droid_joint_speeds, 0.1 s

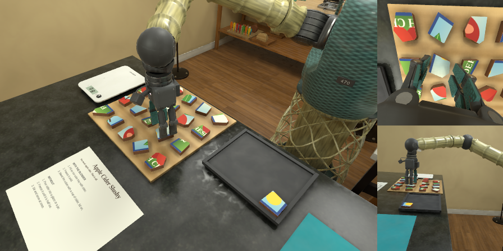R joints 122 46 56 84 -68 -83 -125, 838 -361 50, 1 0 -100, -41 -91 0, 54. Torso joints 593. Camera 1183 5 505, -58 -46 -68, -62 78 0

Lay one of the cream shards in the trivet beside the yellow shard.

[-0.02, -0.01, -0.01, 0.00, 0.00, 0.02, 0.00, 0.45, 0.000]
